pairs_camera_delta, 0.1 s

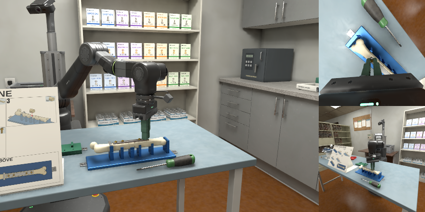R -49 106 896, -1 98 22, -35 20 -91, 8. Base. Camera 1227, 1 -98 -21

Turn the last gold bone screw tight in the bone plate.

position x=+0 y=-1 z=-1 rotation rx=+0.0 ry=+5.4 rz=+1.3 grip=+15 | base forward=+0 left=+0 turn_left=+0.0
